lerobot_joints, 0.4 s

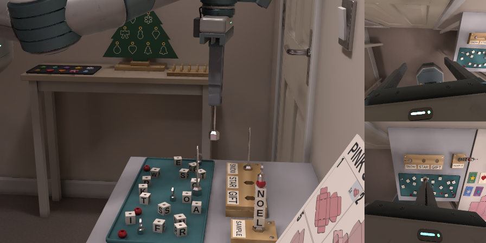R joints 87 56 -73 86 -92 105 -133, 638 -448 207, -1 1 -100, -30 -95 0, 2. L joints 109 7 -94 63 108 -97 57, 691 -3 313, 0 0 -100, 0 -100 0, 128. Torso joints 650. Camera 485 -1440 468, 8 95 -29, 100 -9 0
{"right_j1.pos": 87.4, "right_j2.pos": 56.1, "right_j3.pos": -72.5, "right_j4.pos": 85.6, "right_j5.pos": -92.1, "right_j6.pos": 105.3, "right_j7.pos": -133.3, "right_grip.pos": 2, "left_j1.pos": 109.1, "left_j2.pos": 7.0, "left_j3.pos": -93.9, "left_j4.pos": 63.2, "left_j5.pos": 107.5, "left_j6.pos": -97.1, "left_j7.pos": 56.7, "left_grip.pos": 100, "t1.pos": 650.3}

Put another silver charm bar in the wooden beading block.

{"right_j1.pos": 82.9, "right_j2.pos": 48.3, "right_j3.pos": -75.0, "right_j4.pos": 70.5, "right_j5.pos": -98.0, "right_j6.pos": 97.3, "right_j7.pos": -147.9, "right_grip.pos": 0, "left_j1.pos": 109.1, "left_j2.pos": 7.0, "left_j3.pos": -93.9, "left_j4.pos": 63.3, "left_j5.pos": 107.6, "left_j6.pos": -97.1, "left_j7.pos": 56.8, "left_grip.pos": 100, "t1.pos": 650.4}
